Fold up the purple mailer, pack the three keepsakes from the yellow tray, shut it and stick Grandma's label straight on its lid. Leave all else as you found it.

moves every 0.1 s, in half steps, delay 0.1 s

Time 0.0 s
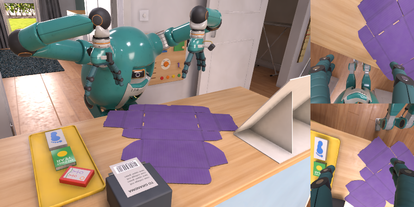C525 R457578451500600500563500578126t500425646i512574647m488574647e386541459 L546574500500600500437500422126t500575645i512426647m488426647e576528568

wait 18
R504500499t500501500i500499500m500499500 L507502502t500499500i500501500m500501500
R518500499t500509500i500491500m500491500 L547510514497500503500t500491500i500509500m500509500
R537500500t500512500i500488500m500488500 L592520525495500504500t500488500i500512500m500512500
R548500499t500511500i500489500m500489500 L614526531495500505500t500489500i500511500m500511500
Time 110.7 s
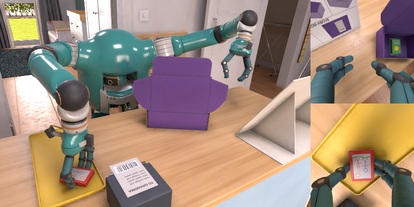C525 R451611374494600502521500598054t500464645i512535647m488535646e413549434 L585573481482592467402482506042t500530646i512471646m488471646e589545570

Rt500518496i500486498m500487498
R498500499i500485497m500486498
R498490499
R500472500
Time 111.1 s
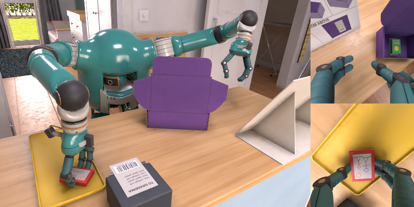C525 R450610374493600502521500598051t500467645i512534646m488535646e413549434 L585573481482592467402482506042t500530646i512471646m488471646e589545570

R502432506500498500500m500487498
R502402516500494500500
R501418541498486501500
R501456564500480500500e437440513
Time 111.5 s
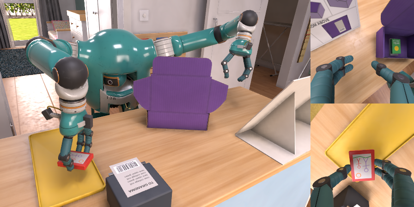C525 R451595376493600501517500598051t500467645i512534646m488535646e412543436 L585573481481592467402482506042t500530646i512471646m488471646e589545570

R500476575500478500500e435450514
R501482593500472500500
R502486613502466499500
R503490624502462501500
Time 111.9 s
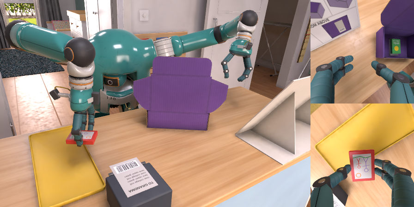C525 R451590395493600499498501600051t500467645i512534646m488535646e398531439 L585573481481592467402482506042t500530646i512471646m488471646e589545570

R503490624502462501500
R503490624502462499500
R503490626502462499500e470476519
R505490625502460499500e482476517
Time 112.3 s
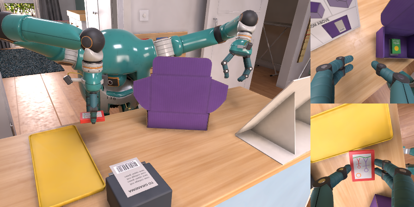C525 R452588422494600497470501595051t500467645i512534646m488535646e386526443 L585573481481592467402482506042t500530646i512471646m488471646e589545570

R509492624502458501500e495478514
R524494620502450501500e519480507
R542494617502438501500e544478502
R559494608502430501500e568480500
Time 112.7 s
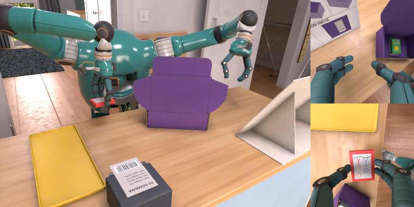C525 R457587448495600495439501579051t500467645i512534646m488535646e385521446 L585573481482593467402482506042t500530646i512471646m488471646e589545570

R571494601502426499500e587484501
R586498586502428499500e600492502
R596498571502434499500e609498505
R608502539502452499500e610508509
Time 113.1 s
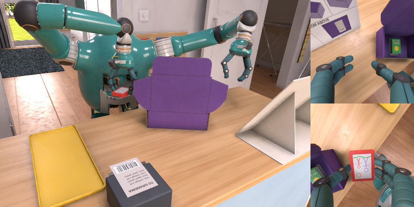C525 R474586468497600493407500536051t500467645i512534646m488535646e403517447 L585573481482593467402482506042t500530646i512471646m488471646e589545570

R618504507502470499500e607518512
R623506489502478499500e604526517
R622506483499482498500
R621512479499486498500
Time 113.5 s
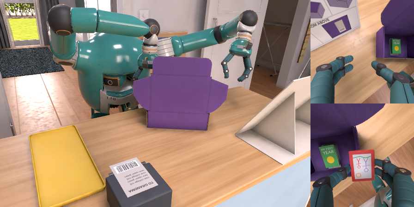C525 R499586470498600493401499512051t500467645i512534646m488535646e428520449 L585573481482593467402483506042t500530646i512471646m488471646e589545570

R618520478499488498500
R599532477499492498500
R571540479
R539530483
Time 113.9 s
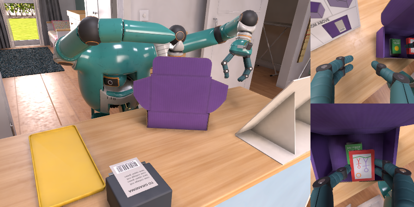C525 R522591465499600494400499504051t500467645i512534646m488535646e448529456 L586573481482593467402482506042t500530646i512471646m488471646e589545570

hold
R501500496
hold
R501502498
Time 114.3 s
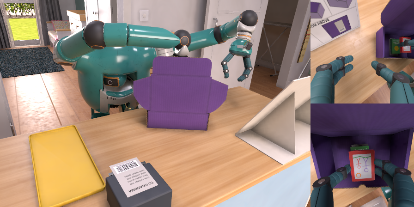C525 R525594464499600493400500504051t500467645i512534646m488535646e452532458 L585573481482593467402482506042t500530646i512471646m488471646e589545570

R503518497
R505538496
R508548498
R506546498
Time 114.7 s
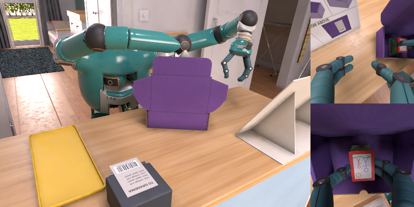C525 R526599463500600493400500505051t500467645i512534646m488535646e453535457 L585573481482593467402482506042t500530646i512471646m488471646e589545570

R501530498
R500510500
hold
hold
Rt500509498i500492499m500493499
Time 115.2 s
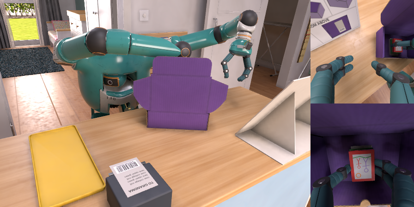C525 R527604463500600493400500505051t500467645i512534646m488535646e454538457 L585573481482592467402482506042t500530646i512471646m488471646e589545570

Rt500501500i500499500m500499500
Rt500499500i500501500m500501500
Rt500498500i500503500m500503500
Rt500497500i500504500m500504500
Rt500492500i500507500m500507500
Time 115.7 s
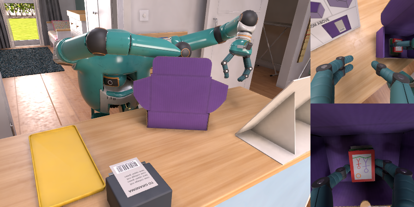C525 R527605463500600493400500505055t500464645i512536646m488537646e454538457 L585573481482593467402482506042t500530646i512471646m488471646e589545570

Rt500492500
hold
hold
hold
R500498500
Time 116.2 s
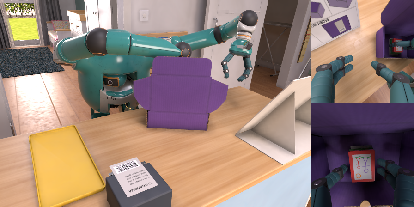C525 R527605463500600493400500505069t500456645i512542646m488543646e454538456 L585573481482593467402482506042t500530646i512471646m488471646e589545570

R500494500
R497476503
R491442511
R477418515
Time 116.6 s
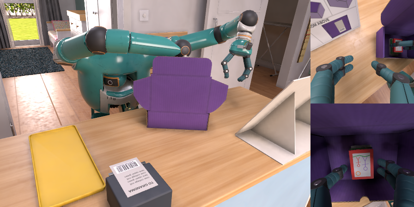C525 R526601463500600493400500505070t500456645i512543646m488543646e454537457 L585573481481593467402482506042t500530646i512471646m488471646e589545570

R456420514e457442495
R437436513
R420452510
R417466508
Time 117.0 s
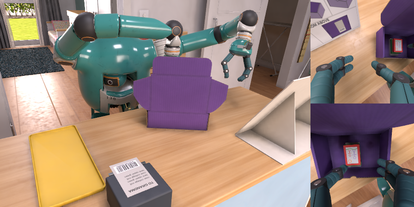C525 R516585467500600493400500505070t500456645i512543646m488543646e445526456 L585573481481592467402482506042t500530646i512471646m488471646e589545570

R429476505
R449484504
R476492502
hold
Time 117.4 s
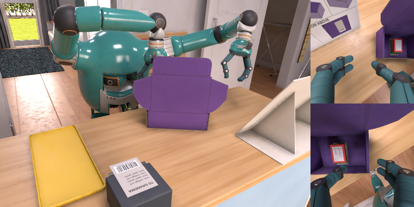C525 R502580468500600493400501505070t500456645i512543646m488543646e432520451 L585573481481592467402482506042t500530646i512471646m488471646e589545570

hold
hold
B500501500
B498503498
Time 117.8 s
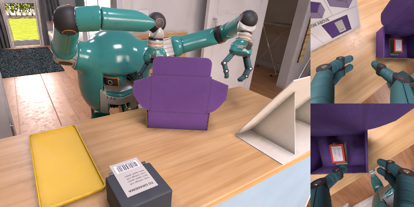C525 R502580468500600493400500505070t500456645i512543646m488543646e431520451 L585573481482593467402482506042t500530646i512471646m488471646e589545570

B496506496
B494510495
B492514493
B490517491
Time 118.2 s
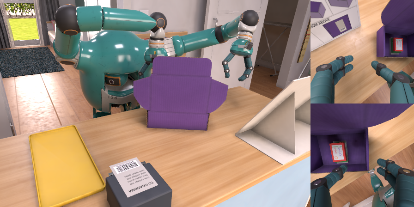C525 R503580470500600493400500506070t500456645i512543646m488543646e432520453 L587573482481593467402483507042t500530646i512471646m488471646e591545571

B489520489
B487523488
B485526486
B484529484
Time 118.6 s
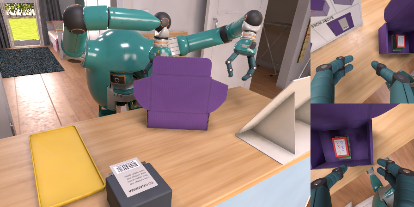C525 R508580476499600493400500509070t500456645i512543646m488543646e436520461 L592573485480593468402482510042t500530646i512471646m488471646e598545574

B483531483
B481533482
B480535481
B479537480
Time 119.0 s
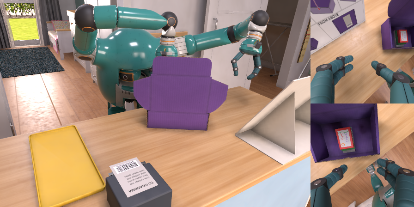C525 R514580485499600493401500515070t500456645i512543646m488543646e441520473 L599573489478593469403482515042t500530646i512471646m488471646e609545577

B479538480
B479538480
B478539479
B478540478
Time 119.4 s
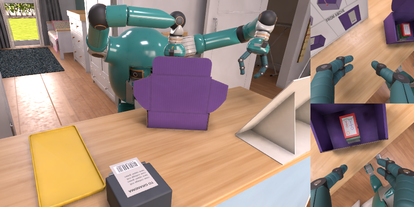C525 R523580494499600493402500521070t500456645i512543646m488543646e450520487 L608573494477593470404482521042t500530646i512471646m488471646e624545581

B478540479
B478539479
B478538479
B479537480
